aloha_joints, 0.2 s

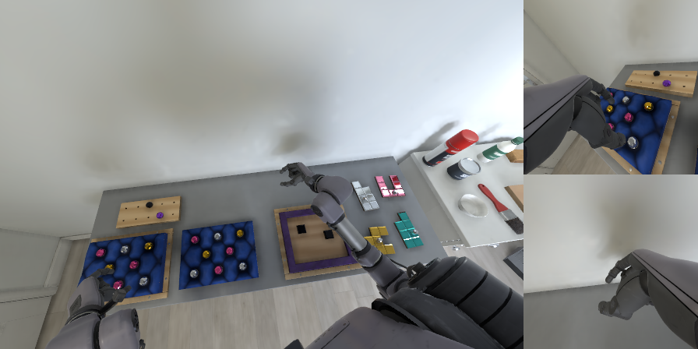R joints -19 18 129 16 -55 69, 438 -271 152, 39 63 -67, 79 -60 -11, 22, tips 15 21 125, 23 72 126, 5 43 74, -11 40 66, -27 38 59. L joints -14 22 135 -1 -82 44, 402 357 179, 16 -8 -98, -87 -49 -10, 39, tips 15 -9 125, 24 -83 126, 5 -44 74, -11 -40 66, -27 -38 59. Torso joints 529. Base. Camera 214 -33 802, 39 -23 -89, -52 -85 0
[-0.243, 0.376, 2.363, -0.013, -1.425, 0.775, 0.41, 0.015, -0.009, 0.125, 0.024, -0.083, 0.126, 0.005, -0.044, 0.074, -0.011, -0.040, 0.066, -0.027, -0.038, 0.059, -0.332, 0.315, 2.251, 0.284, -0.962, 1.198, 0.23, 0.015, 0.021, 0.125, 0.023, 0.072, 0.126, 0.005, 0.043, 0.074, -0.011, 0.040, 0.066, -0.027, 0.038, 0.059, 0.529, 0.000, 0.000, 0.000]

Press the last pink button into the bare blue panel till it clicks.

done
